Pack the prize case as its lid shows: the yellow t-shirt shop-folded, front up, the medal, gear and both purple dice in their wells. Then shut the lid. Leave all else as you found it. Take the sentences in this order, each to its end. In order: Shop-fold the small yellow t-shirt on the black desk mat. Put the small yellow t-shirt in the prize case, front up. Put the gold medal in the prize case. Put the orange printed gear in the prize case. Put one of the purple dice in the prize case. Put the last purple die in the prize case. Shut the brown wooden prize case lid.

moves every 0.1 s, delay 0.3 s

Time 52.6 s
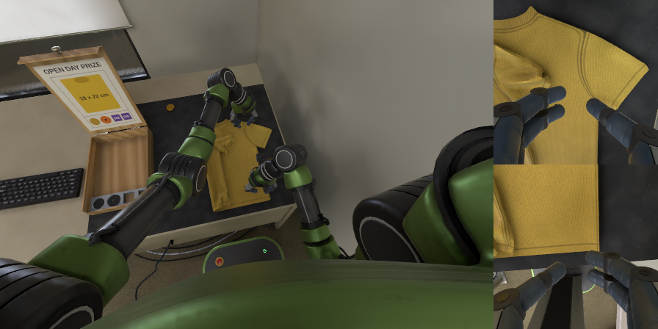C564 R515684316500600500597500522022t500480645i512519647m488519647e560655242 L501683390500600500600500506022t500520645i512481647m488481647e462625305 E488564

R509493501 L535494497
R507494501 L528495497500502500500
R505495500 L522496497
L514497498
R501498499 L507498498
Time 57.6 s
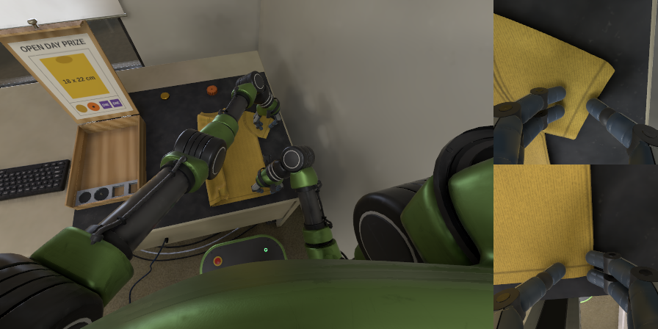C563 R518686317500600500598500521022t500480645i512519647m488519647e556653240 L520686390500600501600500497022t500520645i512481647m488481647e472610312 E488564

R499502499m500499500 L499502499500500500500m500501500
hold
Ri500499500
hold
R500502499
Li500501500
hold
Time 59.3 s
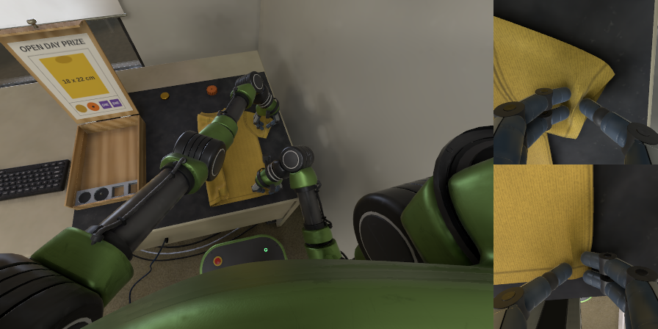C564 R517685313500600500598500521006t500490642i512513645m488513645e555652236 L519685387500600501600500497005t500510642i512488645m488488645e471609308 E488564

R496501498i500495499m500495499 L496501498m500505499
Rt500505498i500494498 Lt500495499
R498502499m500494498 L497502499i500505498m500505498
Lt500494498m500505498
L498503499m500506498
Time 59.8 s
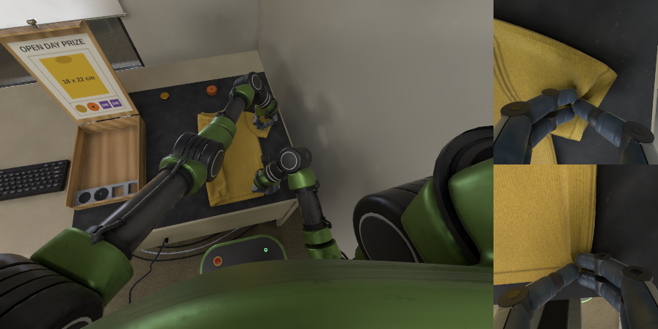C564 R515685313500600500598500521000t500495641i512508644m488508644e556652236 L517685387500600501600500497000t500506641i512493644m488493644e470610308 E488564

Lt500494497i500505498
hold
hold
R498501499 L497500498
R498499499 L495497498500499500500
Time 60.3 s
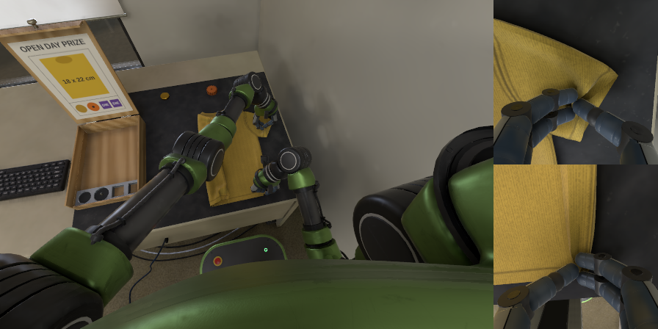C563 R516687316500600500598500521000t500495641i512508644m488508644e557653240 L518687390500600501600500497000t500505641i512494644m488493644e471611311 E488564

R497497499 L494492498500498500500
R497495499 L492487497
R497493498 L490481497500497500500
R497491498i500494498 L488477496500496500500
R496490498 L487475496500495500500
R495490498t500506498 L485476495499495500500
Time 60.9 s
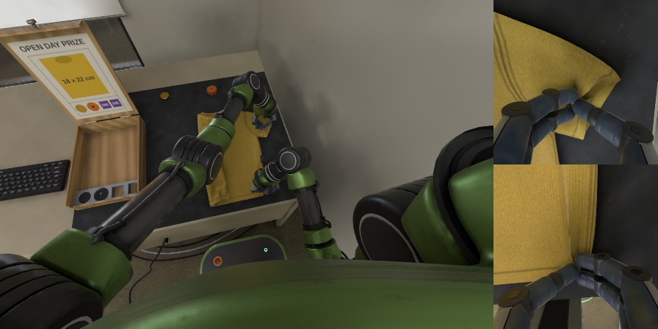C564 R515685313500600500598500521000t500495641i512508644m488507644e556652237 L516684386500600501600500498000t500506641i512494644m488493644e469613306 E488564

R494491498 L483477495499494500500
R494492498i500494498 L482478495499494500500
R494492498i500493498m500495499 L481479495500494500500
R494493497499500500500m500494498 L480479495500494500500
R493493497t500506497 L479480494500494500500
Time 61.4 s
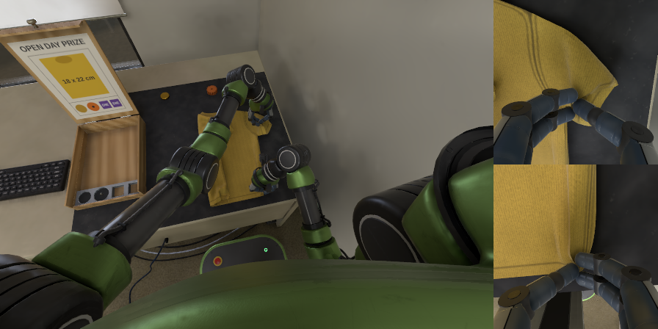C564 R513681312500600500598500521000t500495641i512508644m488507644e556652238 L511674385500600500600500505000t500506641i512494644m488493644e465620302 E488564

R492493497t500507497i500492497 L478481494500493500500
R491494497 L477482494500493500500
R491494497 L477484494500493500500
R491495497m500494498 L477485494500494500500
R491496497 L477486494500494501500
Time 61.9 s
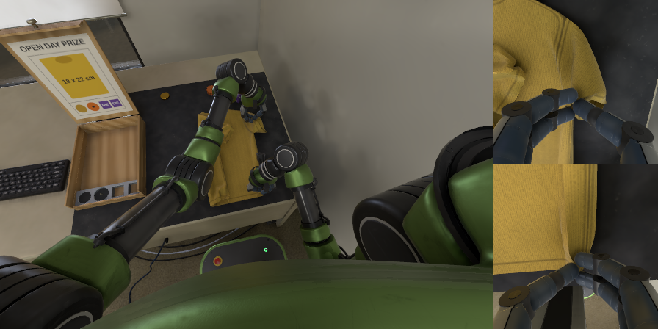C564 R511679312500600499598500521000t500495642i512508645m488506644e556652239 L504668384500600500599500512000t500506641i512494644m488493644e462624299 E488564

R492497497 L478488495500495501500
R493498497t500508497 L480490495500495500500
R494498498 L484493496500496500500
R495499498 L487495496
Ri500491496m500493497
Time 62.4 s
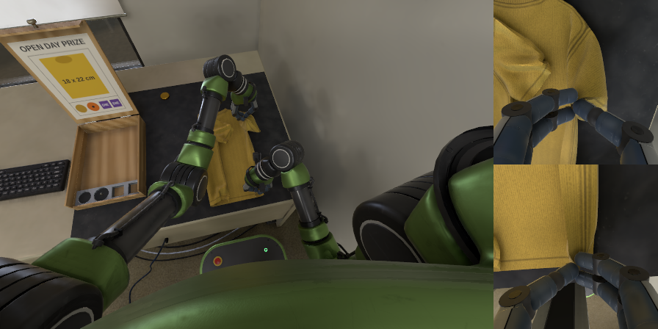C564 R508677311500600499598500521000t500495642i512507645m488506644e557652241 L495662382500600500598500521000t500506641i512494644m488493644e458628297 E488564

Rt500508496
hold
R500499499
hold
hold
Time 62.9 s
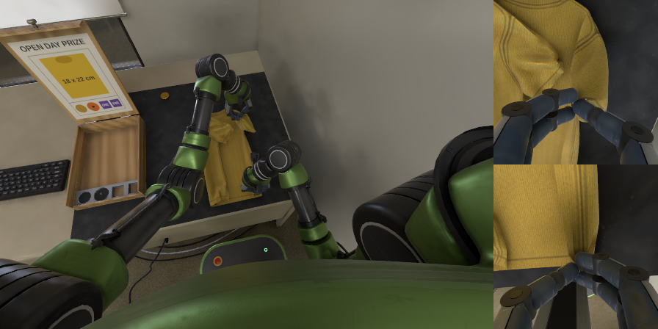C564 R506677310500600499598500521000t500495642i512508645m488506645e557652242 L491660381500600500597500524000t500506641i512494644m488493644e456629295 E488564

R499500499 L497500498500499500500
R497500498 L494500498500498500500
R496500498 L490501497500497500500
R494500498501500500500 L486502496500496500500
R493500498 L482505495500495500500
R491501497 L478507494500494500500
R491501497 L477508494500493500500
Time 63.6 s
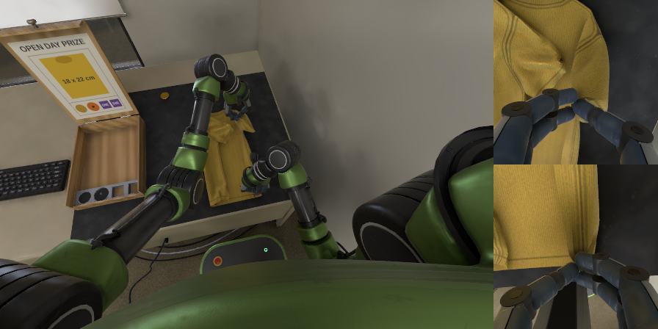C564 R506677310500600499598500521000t500495642i512508645m488506645e557652242 L489660380500600500597500526000t500506641i512494644m488493644e455630295 E488564

R490502497 L477509494500493500500
R491502497 L477510494500493500500
R492503497 L478511495500493500500
R493503497 L479512495500493500500
R493503497 L480513495500493500500
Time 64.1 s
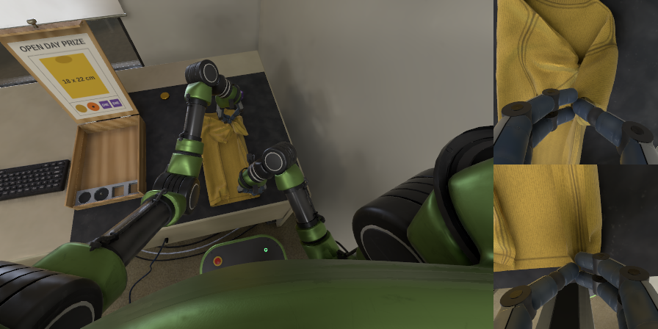C564 R503677310500600500598500521000t500495642i512508645m488506645e558653242 L482663379500600500594500533000t500506641i512494644m488493644e452633292 E488564

R494504498 L480514495500494500500
R494505498501500500500 L481516495500495500500
R494506498 L482517495500496501500
R495506498 L483519495500496501500
R496506498 L486518495500496500500
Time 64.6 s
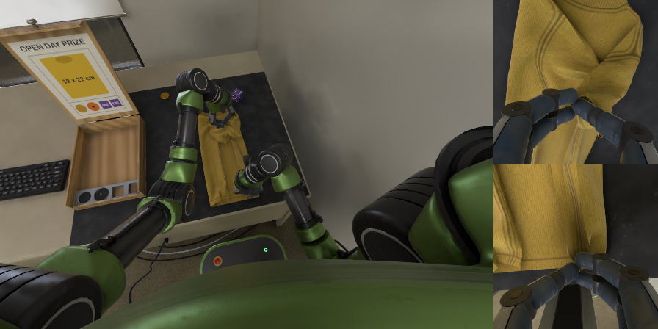C564 R500679309500600500598500521000t500495642i512508645m488506645e558653243 L474669377500600500591500542000t500506641i512494644m488493644e448637287 E488564

R497505498 L488517496
R498505499 L491513497500497500500
R498504499 L493511498
hold
L498503499
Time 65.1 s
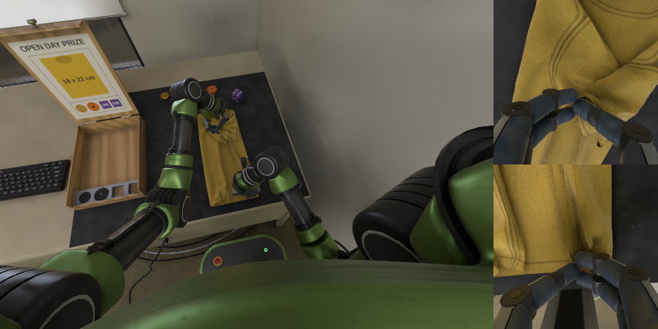C564 R498681309500600501598500521000t500495642i512508645m488506645e559652242 L468675376500600499589500547000t500506641i512494644m488493644e446639284 E488564

hold
hold
hold
Rt500506497i500493497m500495498 L499500499t500496499i500503499m500504499
Rt500496500i500502499m500504500 L499500499501501500500t500505502i500495501m500496501
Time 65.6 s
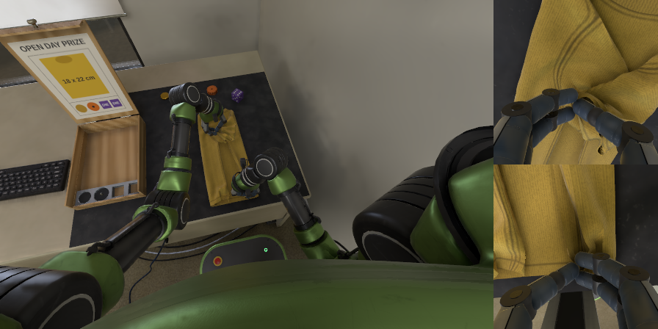C564 R498682309500600501598500521000t500495642i512508645m488506645e559652242 L466678375500600499588501548000t500506642i512494644m488493644e446640283 E488564

R499500498t500485503i500512501m500513502 L498501499501502500500t500515503i500487502m500487502
R498500498t500481503i500515501m500517502 L497501499501503500500t500518503i500484502m500485502
R497500498t500484503 L496501499500503500500i500487502m500487502
Rt500492501 L495501499500503500500t500507501m500493501
R497500499499500500500m500503500 L495501499500503500500
R496500498 L495501499500504500500
R496500498 L495501499
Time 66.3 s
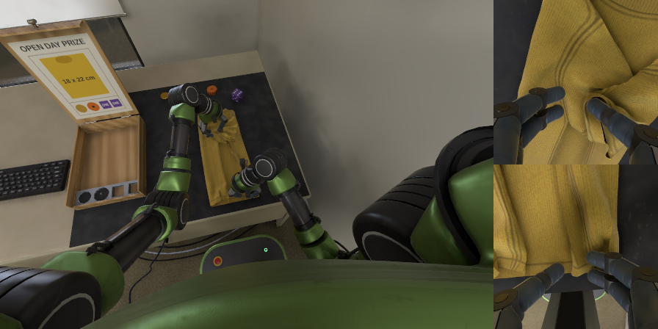C564 R497682308500600501598500521028t500477645i512522646m488522647e559652243 L465678375500600500589500545028t500523645i512478646m488478647e445640283 E488564

R496500498 L495501500500504499500
R496500498 L494501500500503499500
R495500498 L494500500500504500500
R495500498 L494500499501504500500
R494500499 L494500499
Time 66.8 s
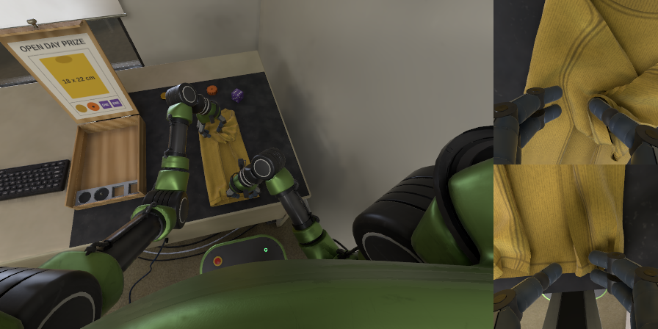C564 R496682308500600500598500521030t500476645i512523646m488523647e559653243 L464679375500600500591500541029t500524645i512477647m488477647e444640283 E488564

R494500498 L493500499500503500500
R493500498 L493499499500503500500
R492500497 L492499499500503500500
R491500497 L491499499500503500500
R490500497 L490500499500503500500
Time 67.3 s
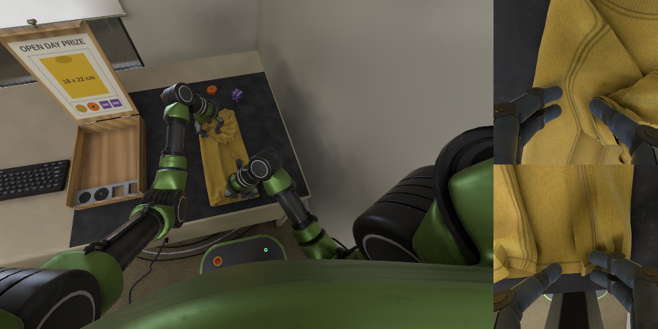C564 R494682308500600500598500521030t500476645i512523646m488523647e559653244 L461679376500600500593500537029t500524645i512477647m488477647e443639284 E488564

R490500497 L491499500
R491500498 L491499500500503500500
R492500498 L492499500
R493499498 L493499499500503500500
R494499498 L495499499500503500500
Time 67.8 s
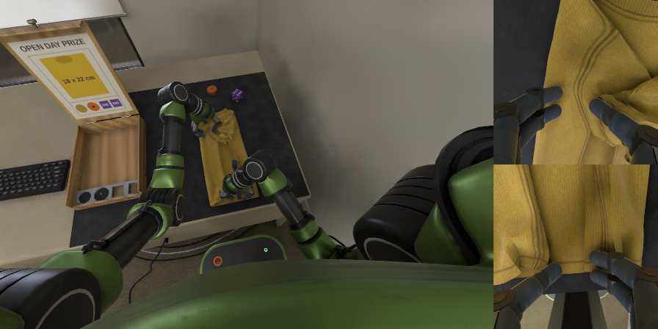C564 R491683307500600500598500521030t500476645i512523646m488523647e559653246 L458679376500600500594500534029t500524645i512477647m488477647e442639284 E488564

L497499499
R498499499 L498498499500502500500
R499497500 L499496499500502500500
R500494500 L500493499500502500500
R500491501 L500490500500502500500
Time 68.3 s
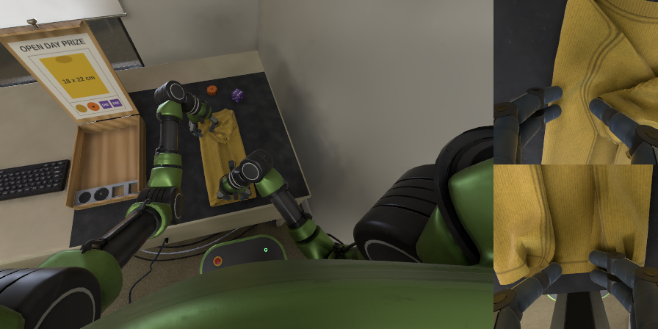C564 R489684311500600500598500522030t500476645i512523646m488523647e559655252 L456681380500600500595500530029t500524645i512477647m488477647e442640290 E488564

R501488501 L501488500500502500500
R502486501 L501485500500502500500
R502485501 L502483499500502500500
R503483502 L502481499500502500500
R503483502 L503481499500502500500
